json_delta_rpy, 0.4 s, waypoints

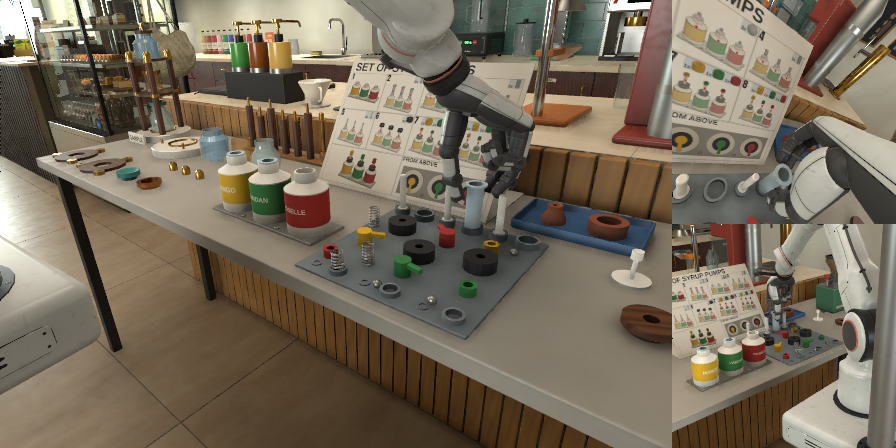R 708 -352 83, 1 0 -100, 81 -59 1, 47, tips 21 32 177, 34 100 178, 9 101 178, -14 57 94, -30 55 85. Base. Camera 19 -576 338, 73 55 -41, 59 -81 -4

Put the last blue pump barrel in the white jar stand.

{"arm": {"position": {"x": 0.1, "y": 0.1, "z": 0.8}, "rotation": {"roll": -0.1, "pitch": -0.1, "yaw": 0.0}, "grip": 0.26, "thumb": {"thumb_x": 0.0, "thumb_y": 6.0, "thumb_z": 0.0}, "index": {"index_x": 0.0, "index_y": -4.0, "index_z": 0.0}, "middle": {"middle_x": 0.0, "middle_y": -5.0, "middle_z": 0.0}, "ring": {"ring_x": -0.1, "ring_y": 0.1, "ring_z": 0.1}, "little": {"little_x": -0.5, "little_y": 0.7, "little_z": -0.7}}}
